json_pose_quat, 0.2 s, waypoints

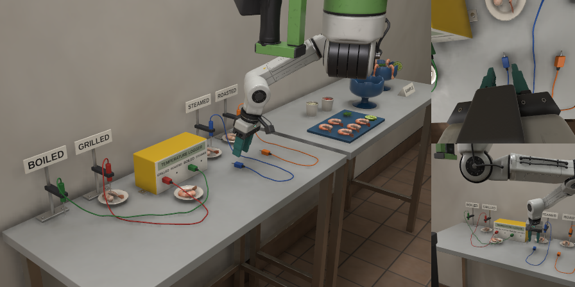R 735 -172 70, 26 0 -97, -2 -100 0, 38. Base. Camera -81 1162 759, 52 -76 -39, -83 -56 -1
{"arm": {"position": [0.735, -0.172, 0.070], "rotation": [0.000, -0.991, 0.009, -0.131], "gripper": 0.038}, "base": [0.000, 0.000, 0.000]}

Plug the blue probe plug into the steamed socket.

{"arm": {"position": [0.733, -0.178, 0.068], "rotation": [0.000, -0.991, 0.007, -0.131]}}
